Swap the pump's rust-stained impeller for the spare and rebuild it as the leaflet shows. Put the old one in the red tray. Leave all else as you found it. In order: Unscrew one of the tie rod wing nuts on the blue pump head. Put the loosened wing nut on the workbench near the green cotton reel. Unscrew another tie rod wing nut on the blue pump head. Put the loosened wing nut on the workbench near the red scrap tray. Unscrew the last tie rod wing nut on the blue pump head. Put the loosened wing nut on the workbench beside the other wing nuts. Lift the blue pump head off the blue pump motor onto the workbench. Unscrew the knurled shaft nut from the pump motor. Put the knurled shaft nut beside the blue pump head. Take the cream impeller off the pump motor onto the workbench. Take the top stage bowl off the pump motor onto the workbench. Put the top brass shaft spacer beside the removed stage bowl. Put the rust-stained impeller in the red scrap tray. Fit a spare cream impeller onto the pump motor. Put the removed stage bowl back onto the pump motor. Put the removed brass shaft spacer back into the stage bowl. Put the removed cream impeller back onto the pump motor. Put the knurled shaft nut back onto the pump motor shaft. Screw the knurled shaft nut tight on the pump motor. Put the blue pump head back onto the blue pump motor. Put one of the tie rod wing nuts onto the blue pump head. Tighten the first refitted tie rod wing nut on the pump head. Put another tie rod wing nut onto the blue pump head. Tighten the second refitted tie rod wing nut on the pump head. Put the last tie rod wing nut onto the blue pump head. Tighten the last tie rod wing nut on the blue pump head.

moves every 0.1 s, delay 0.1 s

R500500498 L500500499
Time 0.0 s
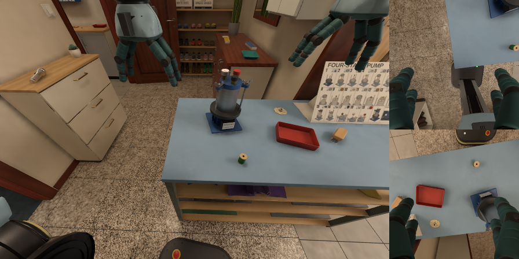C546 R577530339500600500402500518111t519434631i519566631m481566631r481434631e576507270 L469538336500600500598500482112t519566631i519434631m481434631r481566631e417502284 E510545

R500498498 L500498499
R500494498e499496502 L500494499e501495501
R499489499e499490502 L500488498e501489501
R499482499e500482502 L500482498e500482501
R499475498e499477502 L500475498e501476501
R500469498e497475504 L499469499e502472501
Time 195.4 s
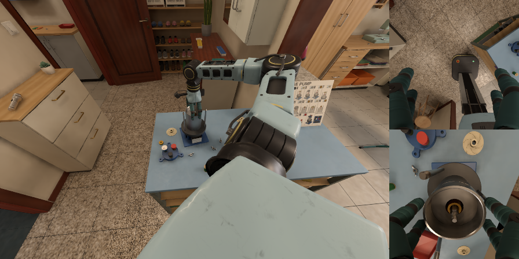C550 R496622387500600500475500597078t518453631i519548631m481548631r481453631e559551345 L391537249500600500555500583112t519566631i519434631m481434631r481566631e418501180 E443550

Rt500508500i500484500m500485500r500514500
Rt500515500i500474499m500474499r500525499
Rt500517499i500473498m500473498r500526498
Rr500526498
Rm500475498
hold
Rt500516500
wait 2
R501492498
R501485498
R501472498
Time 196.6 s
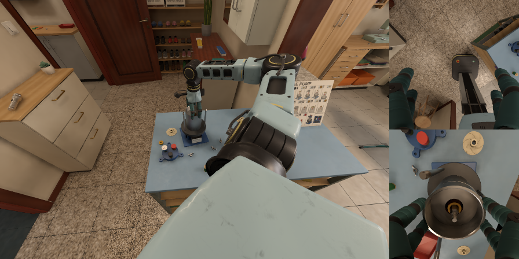C550 R496621387500600500475500597075t519454631i519546631m481546631r481454631e559550345 L391537249500600500555500583112t519566631i519434631m481434631r481566631e418501180 E443550

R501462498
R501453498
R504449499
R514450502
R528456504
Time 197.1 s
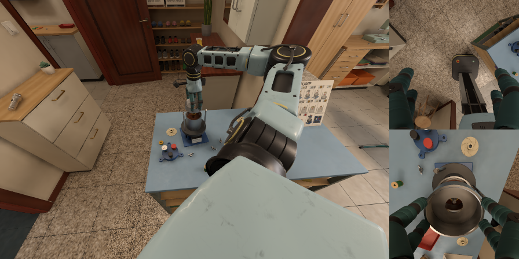C550 R497606387500600500475500597075t519455631i519546631m481546631r481454631e560545344 L391537249500600500555500583112t519566631i519434631m481434631r481566631e418501180 E443550

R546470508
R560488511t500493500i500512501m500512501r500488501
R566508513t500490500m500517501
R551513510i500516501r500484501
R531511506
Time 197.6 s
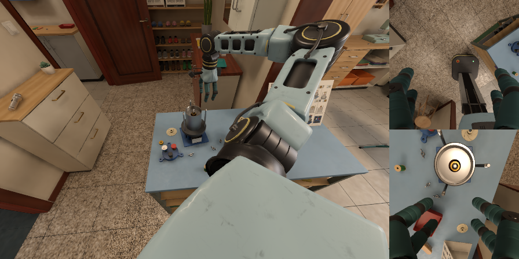C550 R515599391499600500475499597059t519461631i519536632m481537631r481464632e566532336 L391537250500600500555500583112t519566631i519434631m481434631r481566631e418501180 E443550

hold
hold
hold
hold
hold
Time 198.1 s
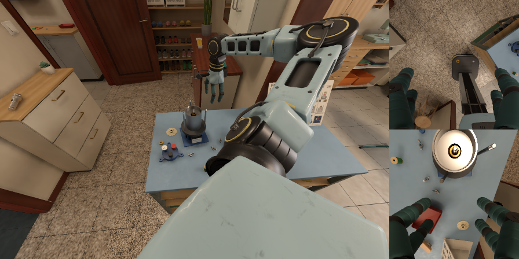C550 R521601392500600500475500597065t519459631i519541631m481540631r481459631e568530334 L390537249500600500555500583112t519566631i519434631m481434631r481566631e418501180 E443550

R488498495t500492500i500508500m500508500r500492500
R472499492t500487500i500513500m500514500r500487500
R451506488i500512500m500512500r500488500
R439514485
R442520485
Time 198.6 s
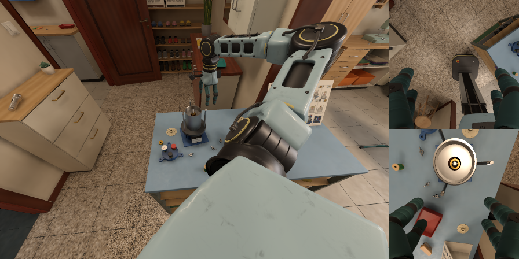C550 R511602391500600500475500597088t519447631i519552631m481552631r481448631e565533336 L390537250500600500555500583112t519566631i519434631m481434631r481566631e417501180 E443550

R454521487t500499500
R472515492
R487508495
hold
hold
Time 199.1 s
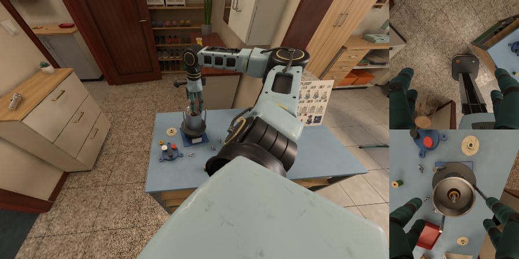C550 R497609387500600500476500597091t519446631i519554631m481554631r481446631e560547344 L391537249500600500555500583112t519566631i519434631m481434631r481566631e418501180 E443550

hold
hold
hold
hold
R499511498
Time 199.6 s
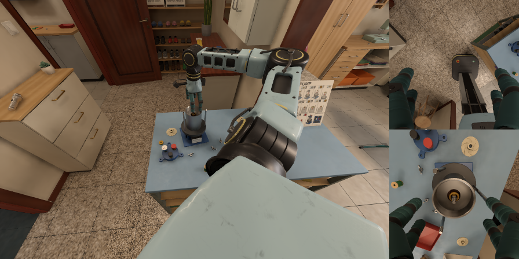C550 R497609387500600500476500597091t519446631i519554631m481554631r481446631e560547344 L391537249500600500555500583112t519566631i519434631m481434631r481566631e418501180 E443550

R499522497
R499531497
R500533498
R500528498
R500522498
